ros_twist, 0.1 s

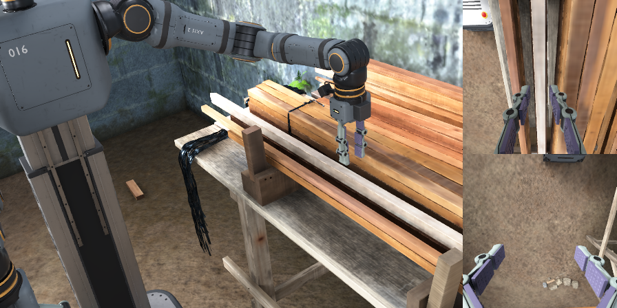R 641 -216 265, 0 0 -100, 0 100 0, 106. L 441 534 200, 0 0 -100, 0 100 0, 32. Camera 1232 -156 836, -78 38 -50, 51 85 -14

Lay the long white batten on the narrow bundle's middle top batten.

right_twist: {linear: {x: 0.000, y: 0.000, z: 0.000}, angular: {x: 0.00, y: 0.00, z: 0.00}}
right_gripper: {position: 0.106}
left_twist: {linear: {x: -0.005, y: 0.006, z: -0.125}, angular: {x: 0.00, y: 0.00, z: 0.00}}
left_gripper: {position: 0.032}
